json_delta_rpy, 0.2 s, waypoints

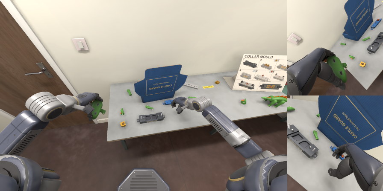R 521 -229 913, 2 0 -100, 93 36 2, 43, tips 15 17 125, 24 76 126, 6 76 126, -10 40 66, -21 39 60. L 413 251 1082, 9 -2 -100, -98 18 -9, 96, tips 15 12 123, 21 -100 126, 4 -98 127, -13 -99 123, -28 -97 106. Base. Head 0 49. Camera 111 4 1529, 66 0 -75, 0 -100 0

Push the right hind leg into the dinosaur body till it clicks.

{"right": {"position": {"x": 0.4, "y": -1.1, "z": -0.4}, "rotation": {"roll": 0.1, "pitch": 0.0, "yaw": 0.0}, "thumb": {"thumb_x": 0.1, "thumb_y": -0.6, "thumb_z": 0.0}, "index": {"index_x": 0.0, "index_y": 0.1, "index_z": 0.0}, "middle": {"middle_x": 0.0, "middle_y": 0.1, "middle_z": 0.0}, "ring": {"ring_x": 0.0, "ring_y": 0.0, "ring_z": -0.4}, "little": {"little_x": 0.2, "little_y": -0.1, "little_z": 0.0}}, "left": {"position": {"x": 0.4, "y": -1.3, "z": 0.5}, "rotation": {"roll": 0.2, "pitch": 0.0, "yaw": 0.0}, "grip": 0.83, "thumb": {"thumb_x": -0.2, "thumb_y": -29.8, "thumb_z": 4.9}, "index": {"index_x": -1.4, "index_y": 11.3, "index_z": 1.9}, "middle": {"middle_x": 1.2, "middle_y": 11.8, "middle_z": 0.0}, "ring": {"ring_x": 0.0, "ring_y": 4.6, "ring_z": 0.8}, "little": {"little_x": 0.5, "little_y": 0.2, "little_z": -0.1}}, "base": {"forward": 0.9, "left": 26.7, "turn_left": -1.2}, "head": {"pan": 0.1, "tilt": 0.1}}
